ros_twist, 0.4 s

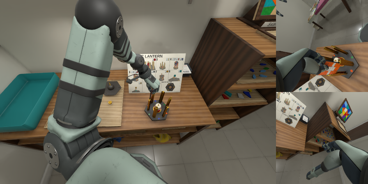R 403 -253 422, 1 0 -100, 100 0 1, 81, tips 13 -10 103, 18 89 104, 3 90 105, -11 90 102. L 466 172 209, 15 3 -99, -3 100 3, 0, tips 12 -32 105, 19 -46 105, 4 -44 105, -8 -36 47. Base. Head 33 53. Camera 115 40 684, 51 33 -80, 55 -84 0

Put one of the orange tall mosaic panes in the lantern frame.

right_twist: {linear: {x: 0.001, y: 0.000, z: 0.000}, angular: {x: 0.00, y: 0.00, z: 0.00}}
right_gripper: {position: 0.081}
right_thumb: {thumb_x: 0.000, thumb_y: 0.000, thumb_z: 0.000}
right_index: {index_x: 0.000, index_y: 0.000, index_z: 0.000}
right_middle: {middle_x: 0.000, middle_y: 0.000, middle_z: 0.000}
right_ring: {ring_x: 0.000, ring_y: 0.000, ring_z: 0.000}
left_twist: {linear: {x: -0.001, y: 0.002, z: -0.136}, angular: {x: 0.00, y: 0.00, z: 0.00}}
left_gripper: {position: 0.000}
left_thumb: {thumb_x: 0.000, thumb_y: 0.000, thumb_z: 0.000}
left_index: {index_x: 0.000, index_y: 0.000, index_z: 0.000}
left_middle: {middle_x: 0.000, middle_y: 0.000, middle_z: 0.000}
left_ring: {ring_x: 0.000, ring_y: 0.000, ring_z: 0.000}
cmd_vel: {linear: {x: 0.000, y: 0.000}, angular: {z: 0.000}}
head: {pan: 0.00, tilt: 0.00}
